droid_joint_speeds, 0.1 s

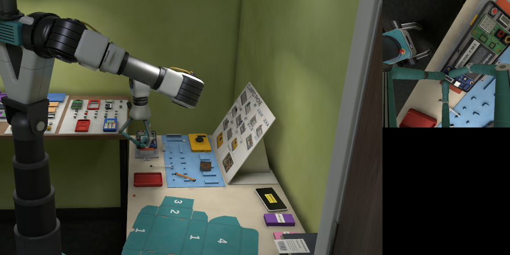R joints 57 45 -82 102 -117 80 -75, 426 -140 823, 1 0 -100, 68 -73 1, 10, tips 0 -9 165, 12 5 167, -12 5 167. Torso joints 461. Base. Camera -913 -1261 1677, 77 50 -39, 56 -82 4

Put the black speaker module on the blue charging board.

[0.01, 0.01, 0.01, 0.02, 0.01, 0.02, 0.01, 0.94, 0.000, -0.030, 0.010, 0.031, 0.020, 0.007, -0.030, 0.019, 0.007, 0.000, 0.000, 0.000, 0.00]
